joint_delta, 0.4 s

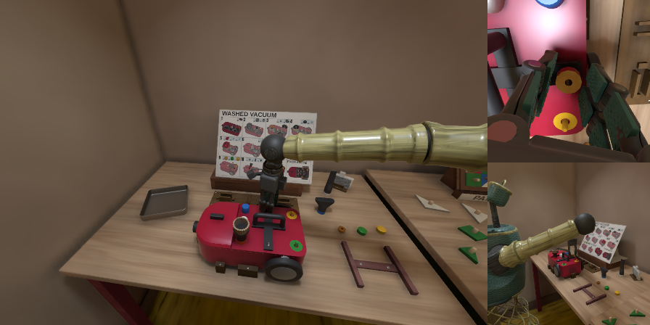R joints 113 20 75 110 -72 -77 4, 609 95 158, 0 0 -100, 99 -15 0, 37. Torso joints 590. Base. Camera 135 29 625, 81 28 -52, 33 -94 0

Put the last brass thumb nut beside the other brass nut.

R546486451499536543970500 T499 B500500500
